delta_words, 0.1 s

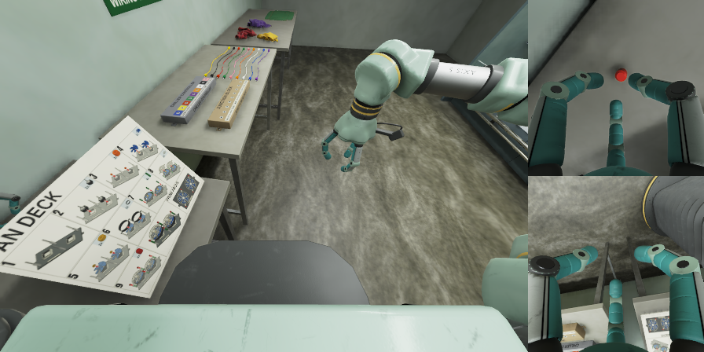R 226 376 360, 0 100 0, -81 0 -59, 50, tips 0 -33 147, 29 17 147, -29 16 147. L -806 512 234, -24 97 4, 35 5 93, 35, tips 0 26 146, 22 -13 147, -23 -13 147. Base. Head 0 52. Camera 584, 0 79 62, 100 0 0

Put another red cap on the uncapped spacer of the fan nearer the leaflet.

R right 0 close 1t500500500i500500500m500500500 L left 1 down 11 tipaway 0 close 1t500500500i500500500m501500500 B500500500
